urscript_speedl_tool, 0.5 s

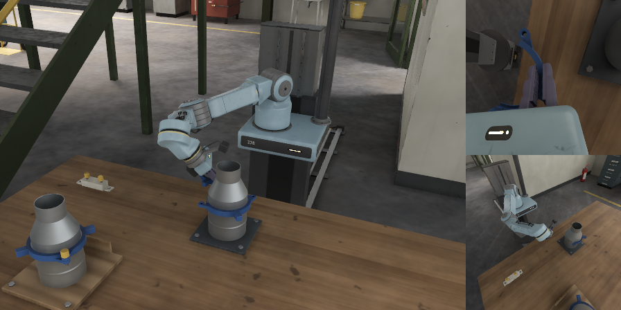R -24 643 1074, 64 77 3, 4 1 -100, 8. Camera 706, 1 46 89, 100 -3 0

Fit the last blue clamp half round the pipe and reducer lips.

speedl(in_tool([0.075, 0.007, -0.058, -0.72, 0.00, 0.85]), a=5)
rq_move(255)
